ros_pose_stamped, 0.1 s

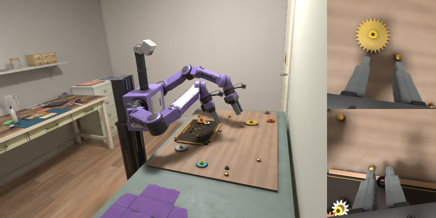R 546 -165 896, 40 6 -92, 15 -99 0, 17. L 667 -19 892, 41 -10 -91, -23 -97 0, 38. Base. Camera 650 -1317 1356, -32 89 -31, 95 31 -11
right_pose: {position: {x: 0.5465, y: -0.1654, z: 0.8962}, orientation: {x: -0.976, y: -0.072, z: -0.204, w: 0.016}}
right_gripper: {position: 0.0172}
left_pose: {position: {x: 0.6668, y: -0.0186, z: 0.8920}, orientation: {x: 0.969, y: -0.114, z: 0.216, w: 0.028}}
left_gripper: {position: 0.0379}
base: {forward: 0.0000, left: 0.0000, turn_left: 0.000}

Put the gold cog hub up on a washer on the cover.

right_pose: {position: {x: 0.4830, y: -0.1322, z: 0.8890}, orientation: {x: -0.977, y: -0.073, z: -0.199, w: 0.017}}
right_gripper: {position: 0.0000}
left_pose: {position: {x: 0.7241, y: -0.0129, z: 0.8750}, orientation: {x: 0.954, y: -0.112, z: 0.277, w: 0.033}}
